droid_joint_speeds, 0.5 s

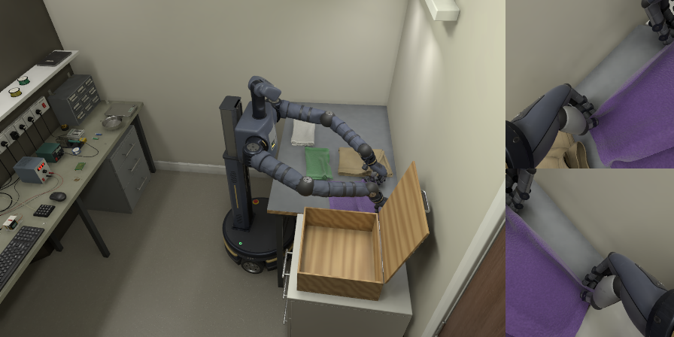R joints 84 28 -93 47 91 -50 -2, 745 -237 18, -7 -2 -100, 94 35 -7, 8, tips 15 26 124, 21 49 125, 4 49 126, -13 49 122, -28 49 110. L joints 83 2 -91 49 61 -62 51, 712 -17 20, -7 1 -100, -100 7 7, 4, tips 16 -35 125, 21 -55 126, 3 -53 127, -13 -47 122, -28 -49 110. Torso joints 591. Base. Camera 546 -1622 1517, -24 70 -67, 96 27 -7

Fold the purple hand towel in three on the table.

[0.00, 0.00, 0.00, -0.01, 0.00, 0.00, -0.01, 1.00, 0.007, 0.052, -0.031, -0.003, -0.032, -0.018, 0.001, -0.020, -0.010, 0.000, 0.000, 0.000, 0.000, 0.000, 0.000, 0.00, 0.00, 0.00, -0.01, 0.00, 0.00, 0.00, 1.00, 0.011, -0.080, -0.042, -0.003, 0.037, -0.020, 0.003, 0.017, -0.013, 0.000, 0.000, 0.000, 0.000, 0.000, 0.000, 0.000, 0.000, 0.000, 0.000]
